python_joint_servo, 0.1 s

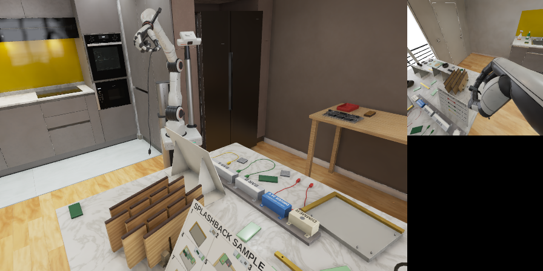R joints 38 -18 63 -15 104 6, 428 -127 681, 53 35 -77, 55 -83 0, 0, tips 25 50 154, 26 80 156, 9 64 89, -14 61 79, -32 59 72. Torso joints 491. Base. Camera 1905 -232 795, -89 22 -40, 26 97 -4
arm.servo_j([0.670, -0.320, 1.097, -0.262, 1.808, 0.105])
arm.gripper.move(0.000)
arm.move_thumb(0.025, 0.050, 0.154)
arm.move_index(0.026, 0.080, 0.156)
arm.move_middle(0.009, 0.064, 0.089)
arm.move_ring(-0.014, 0.061, 0.079)
arm.move_little(-0.032, 0.059, 0.072)
torso.move(0.491)
base.move(0.000, 0.000, 0.000)

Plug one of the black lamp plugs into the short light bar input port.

arm.servo_j([0.667, -0.320, 1.096, -0.266, 1.808, 0.107])
arm.move_thumb(0.028, 0.072, 0.143)
arm.move_index(0.030, 0.060, 0.144)
arm.move_ring(-0.015, 0.061, 0.080)
arm.move_little(-0.031, 0.059, 0.073)
base.move(-0.015, 0.061, -0.035)
